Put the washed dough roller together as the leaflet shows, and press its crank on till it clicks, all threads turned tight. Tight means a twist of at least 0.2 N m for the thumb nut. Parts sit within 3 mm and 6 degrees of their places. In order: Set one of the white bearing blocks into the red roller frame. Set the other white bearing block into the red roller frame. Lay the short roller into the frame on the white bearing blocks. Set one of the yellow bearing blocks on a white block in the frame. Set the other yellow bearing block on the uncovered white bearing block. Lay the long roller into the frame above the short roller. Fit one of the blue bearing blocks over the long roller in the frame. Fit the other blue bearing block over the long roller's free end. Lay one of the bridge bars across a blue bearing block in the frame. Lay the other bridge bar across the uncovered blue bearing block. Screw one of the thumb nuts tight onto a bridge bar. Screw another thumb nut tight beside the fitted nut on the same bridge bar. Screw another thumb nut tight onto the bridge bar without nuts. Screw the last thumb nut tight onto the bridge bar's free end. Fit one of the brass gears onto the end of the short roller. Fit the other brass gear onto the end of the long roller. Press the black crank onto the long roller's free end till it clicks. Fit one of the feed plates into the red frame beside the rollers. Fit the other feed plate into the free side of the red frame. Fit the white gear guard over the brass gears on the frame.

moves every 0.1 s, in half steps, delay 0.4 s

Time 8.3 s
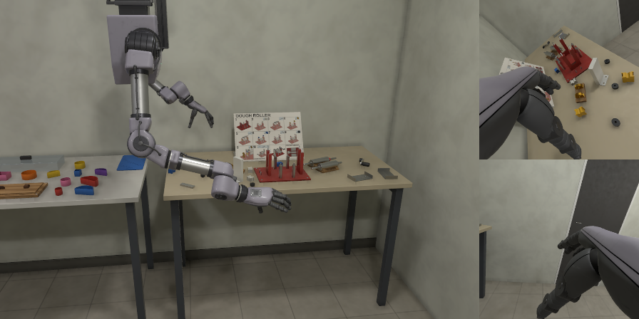C520 R533666580550580534587454479096t515488623i526605624m505606625r484606622l460602603e417605579 L450638765500600499401500488096t515512623i526395624m505394625r484394622l460398603e358554790

R429448505471470524500
R433454517474472522500
R439458522477474519500
R448466524483480518500
R455470526485482516500
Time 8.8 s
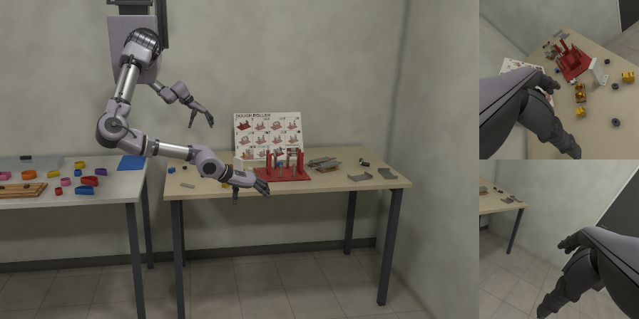C520 R510650571522595520595474519096t515488623i526605624m505606625r484606622l460602603e401585551 L450638765500600500401500488096t515512623i526395624m505394625r484394622l460398603e358554790

R459474525487484512500
R468480521489488508500
R476486515493492508500
R484490512496494505500
R492494506
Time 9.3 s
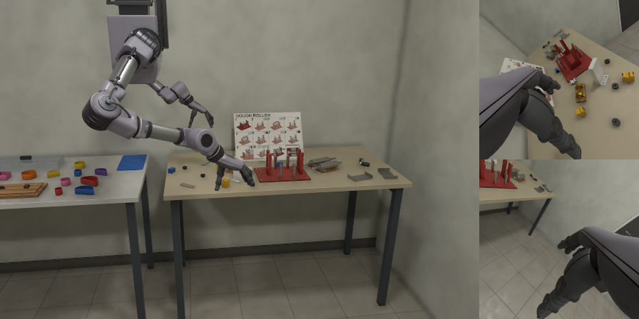C520 R495641576504600505591494540096t515488623i526605624m505606625r484606622l460602603e400566537 L450638765500600500401500488096t515512623i526395624m505394625r484394622l460398603e358554790

hold
R501500502
hold
hold
B501499501
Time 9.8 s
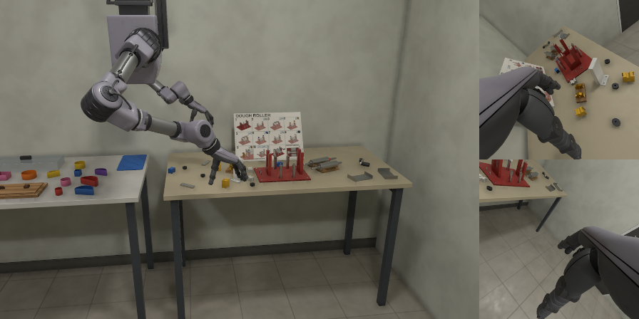C520 R490638579500600500589500545096t515488623i526605624m505606625r484606622l460602603e403558533 L450638765500600500401500488096t515512623i526395624m505394625r484394622l460398603e358554790

B505496504
B512491508
B519486513
B526481517
B532476522
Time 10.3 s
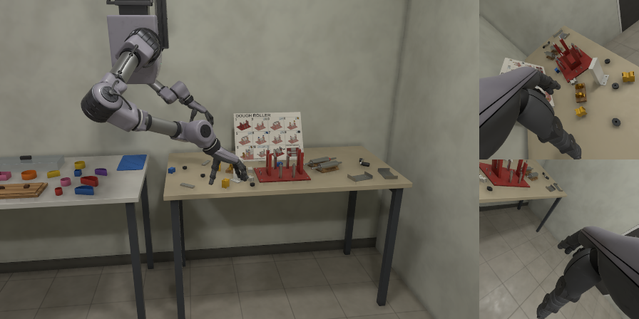C520 R491638580500600500589500546096t515488623i526605624m505606625r484606622l460602603e403559533 L450638765500600500401500487096t515512623i526395624m505394625r484394622l460398603e358554790

B539472527
B544469530
B548466533
B553462536
B557459539
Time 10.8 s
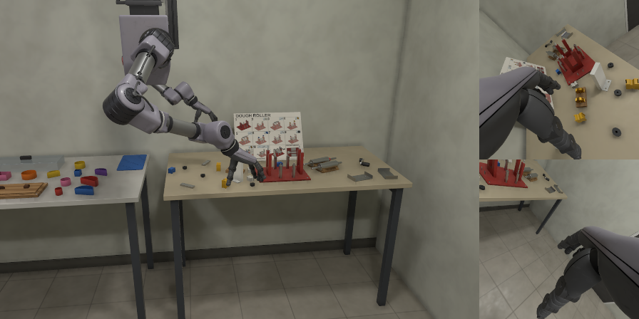C520 R509638578500600500586500551096t515488623i526605624m505606625r484606622l460602603e420559527 L458638761500600500402500482096t515512623i526395624m505394625r484394622l460398603e363554781

B559458540
B560458541
B562457542
B562457542
B561457542
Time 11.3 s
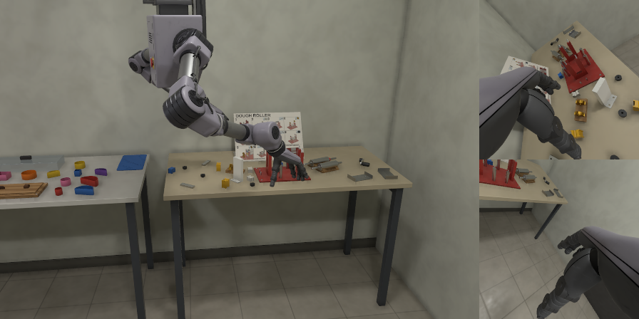C520 R548638577500600500579500561096t515488623i526605624m505606625r484606622l460602603e465559516 L474638753500600500405500470096t515512623i526395624m505394625r484394622l460398603e377554762

B559458540
B557459539
B554461537
B550465534
B545468531
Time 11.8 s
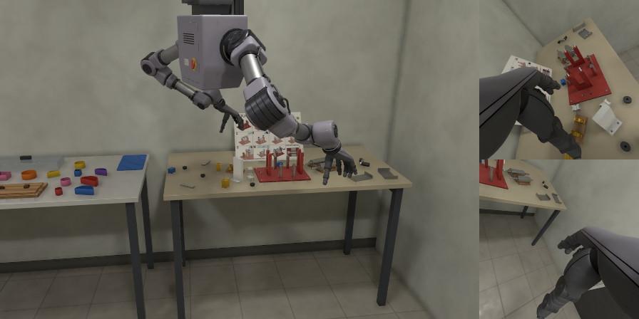C520 R593638584500600500569500572096t515488623i526605624m505606625r484606622l460602603e520559511 L495638746500600500410500456096t515512623i526395624m505394625r484394622l460398603e397554741

B540471527
B533475523
B527480519
B521485515
B515489510
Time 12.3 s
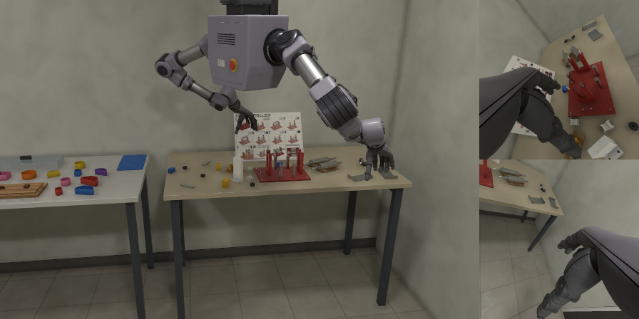C520 R631638594500600500560500580096t515488623i526605624m505606625r484606622l460602603e569559513 L513638743500600500416500445096t515512623i526395624m505394625r484394622l460398603e417554725

B508494506
hold
hold
hold
hold
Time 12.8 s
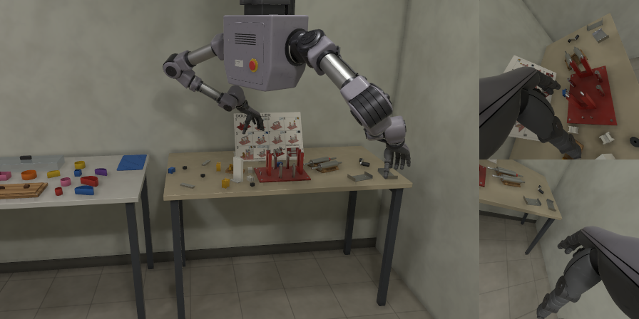C520 R647638600500600500555500583096t515488623i526605624m505606625r484606622l460602603e593559516 L521638742500600500420500441096t515512623i526395624m505394625r484394622l460398603e428554718

hold
hold
R500506500e500506500 L500506500e500506500
R500520500e500520500 L500520500e500520500
R500536500e500534500 L500536500e500536500
R500544500e502544500 L500544500e500546500
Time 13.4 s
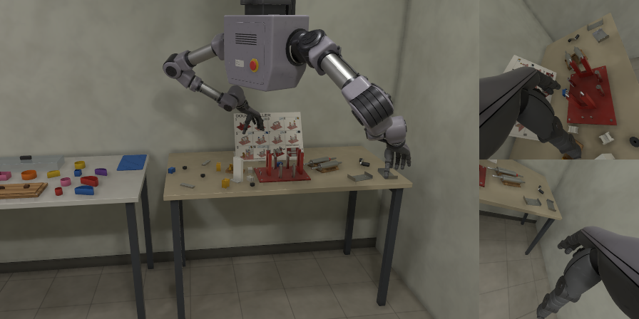C520 R647638600500600500555500583096t515488623i526605624m505606625r484606622l460602603e594559516 L521638742500600500420500440096t515512623i526395624m505394625r484394622l460398603e428554718

R500540500e502540500 L502540500e500542502
R500528500e502528500 L502528500e500528502
Re502512500 Le500512502
hold
R500500500
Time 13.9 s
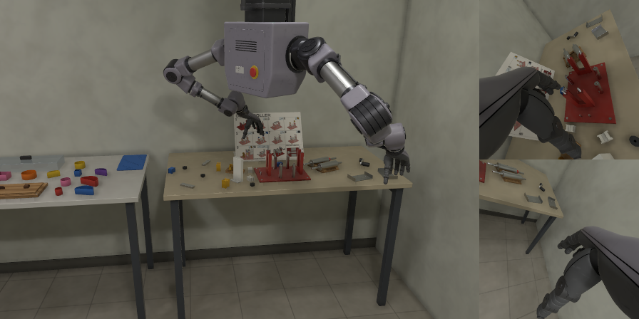C520 R647645600500600500555500583096t515488623i526605624m505606625r484606622l460602603e593565516 L520645742500600500420500440096t515512623i526395624m505394625r484394622l460398603e428560718

hold
hold
E495500
E475500
E443499
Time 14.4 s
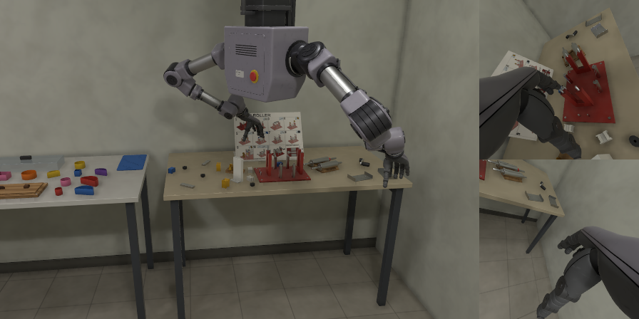C520 R647648600500600500555500583096t515488623i526605624m505606625r484606622l460602603e594568516 L521647742500600500420500440096t515512623i526395624m505394625r484394622l460398603e428564718

E408499
E381499
E369499
E375499
E398499
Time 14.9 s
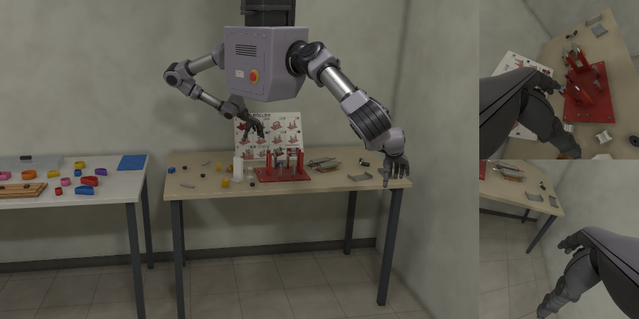C520 R647648600500600500555500583096t515488623i526605624m505606625r484606622l460602603e593569516 L521647742500600500420500440096t515512623i526395624m505394625r484394622l460398603e428564718

E435499
hold
hold
hold
hold
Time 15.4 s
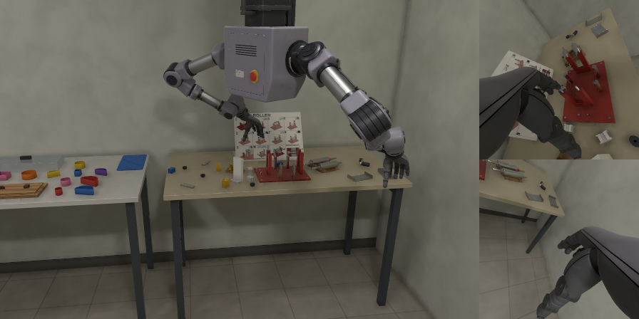C520 R647648600500600500555500583096t515488623i526605624m505606625r484606622l460602603e593569516 L521647742500600500420500440096t515512623i526395624m505394625r484394622l460398603e428564718

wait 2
L496520515500492500500t500499500i500501500m500501500r500501500l500501501
L495540531500480500500t500496501i500504501m500505500r500505500l501503502
L496564542500464500500t500492501i499507501m500508500r501508500l501505503
L496574552502450501500t500490501i499509501m500510500r501510500l502507503
L498578553500440500500t500490500i499510500m500510500r501510500l502508504
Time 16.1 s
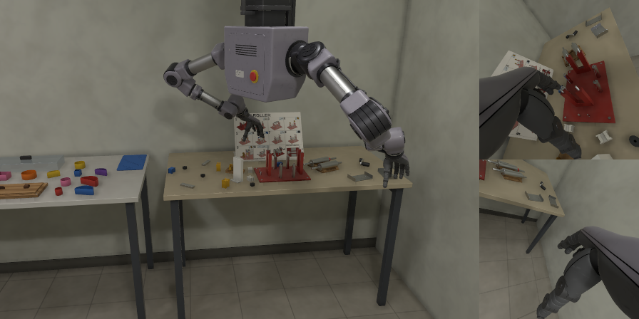C520 R647648600500600500555500583096t515488623i526605624m505606625r484606622l460602603e593569516 L521647742500600500420500440096t515512623i526395624m505394625r484394622l460398603e428564718

L496578552500436500500t500490500i499510500m500511500r501510500l501507503
L495576551502434501500t500490500i499510500m500511500r501510500l501507502
L496576549503436502500t500489500i499510500m500511500r501510500l502508501
L497580548503438500500t500495500i500503500m500505500r500505500
L497582545503444500500t500496500i500503500m500504500r500505500l501505500
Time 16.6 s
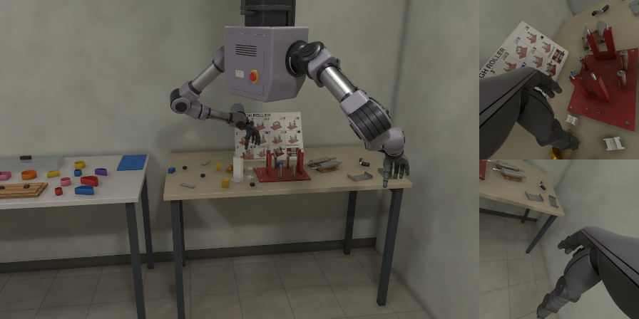C520 R647648600500600500555500583096t515488623i526605624m505606625r484606622l460602603e593569516 L519663753500600499444499417079t515500624i525406626m505406625r485406622l462407607e438593693

L495574534502458501500m500501500l501504500
L497556518502476501500t501485498i499509499m500504499
L496538509t500499500i500502500m500501500
L496522505502496501500t500493500i500504500m500503500
L499508502t499506501i500498500m500500501
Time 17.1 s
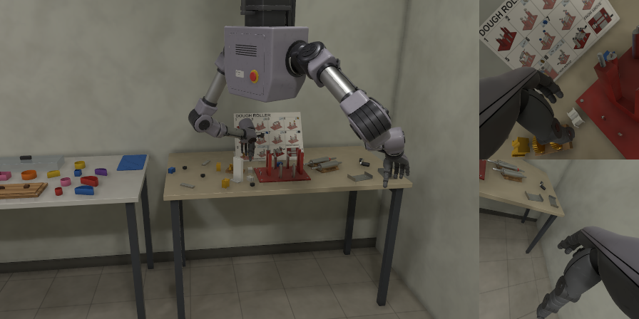C520 R647648600500600500555500583096t515488623i526605624m505606625r484606622l460602603e593569516 L519683765501600499496499400055t515488624i524417626m505419625r486418622l464417609e461611686

L500502500
Lm500499500
Li500499500
hold
hold
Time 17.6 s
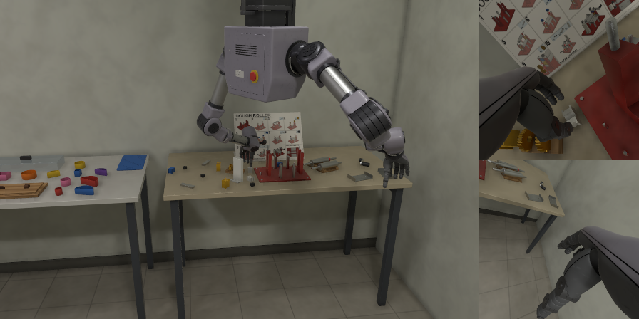C520 R647648600500600500555500583096t515488623i526605624m505606625r484606622l460602603e593569516 L518692768500600500507500400043t515481624i523423626m505422625r486420622l465420609e468615687

L500514500
L500528500
L503534500
L502532501
L500526500
L498518499
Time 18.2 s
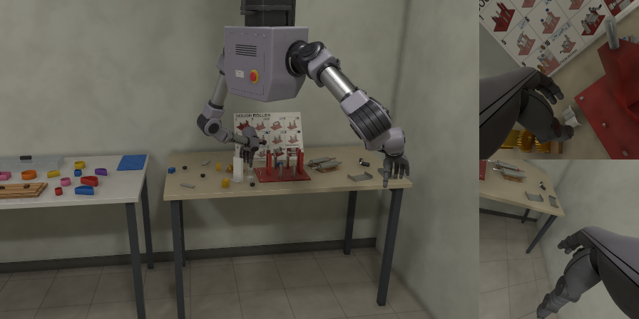C520 R647648600500600500555500583096t515488623i526605624m505606625r484606622l460602603e593569516 L518693768500600500507500400050t515486625i523421625m505421625r486420622l465420609e469615687

L500510500
hold
hold
hold
hold
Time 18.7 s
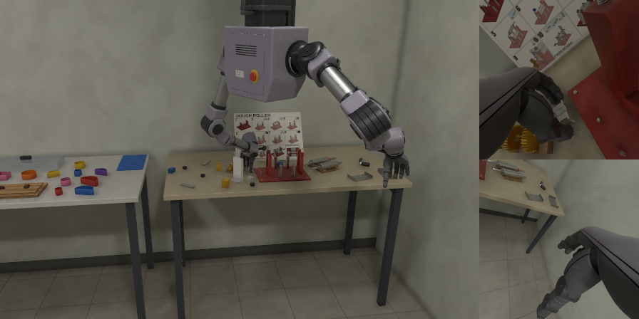C520 R647648600500600500555500583096t515488623i526605624m505606625r484606622l460602603e593569516 L518701768500600500507500400050t515486625i523421625m505421625r486420622l465420609e473616687

hold
Lt500496500i500503500m500504500r500504500l501504500
Lt500493500i499507500m500507500r501507500l501507500
Lt500490500i499510500m500510500r501509500l502509500
Lt500495500i500505500m500505500r500505500l501505500
Lt500495500i500505500m500505500r500505500l501505500
Lt500498500i500501500m500501500r500506500l501505500
Lt501494498i500503499m500501499l501505500
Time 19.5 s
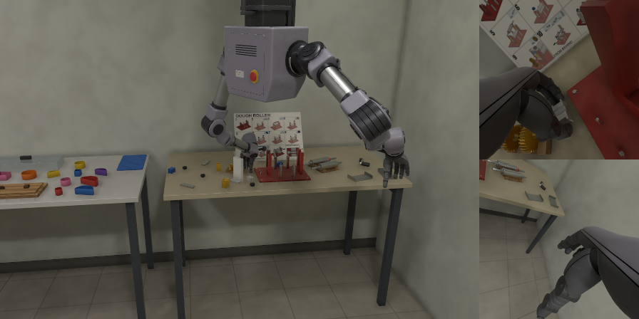C520 R647648600500600500555500583096t515488623i526605624m505606625r484606622l460602603e593569516 L518701768500600500507500400039t515481625i523426625m505426625r487426622l466426609e473616687

Lt501489497i500505499m500502499r500504500
hold
L500500500500502500500i500506499m500504499l500501500
L500498500t501492499
L500496500
